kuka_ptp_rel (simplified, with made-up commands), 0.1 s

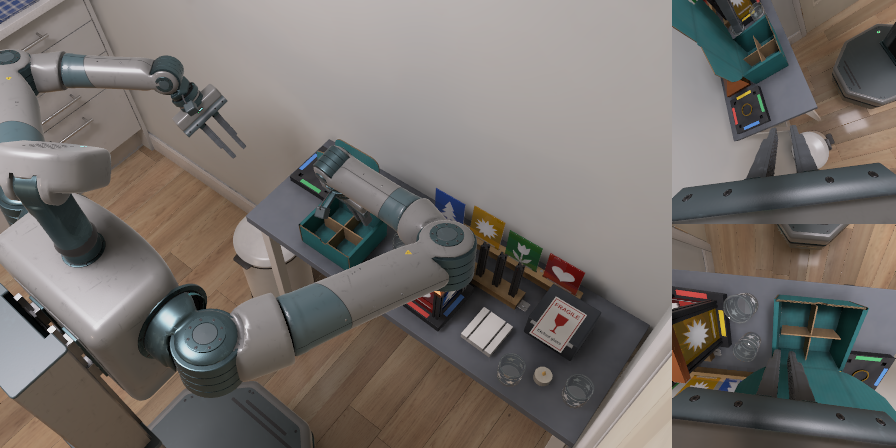R joints 84 27 -99 108 65 -80 88, 613 -87 121, 27 -3 -96, 6 100 -1, 14. L joints 82 68 -93 117 91 -55 121, 559 285 172, 21 -42 -88, -93 19 -31, 24. Torso joints 766. Base. Camera -80 -713 1405, 40 42 -81, 64 -76 -7

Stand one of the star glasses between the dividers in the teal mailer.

R: PTP_REL {A1 -0.77, A2 1.67, A3 -0.20, A4 -0.55, A5 -2.60, A6 0.69, A7 1.30}
L: PTP_REL {A1 -0.02, A2 0.01, A3 0.00, A4 -0.10, A5 0.09, A6 0.02, A7 -0.14}
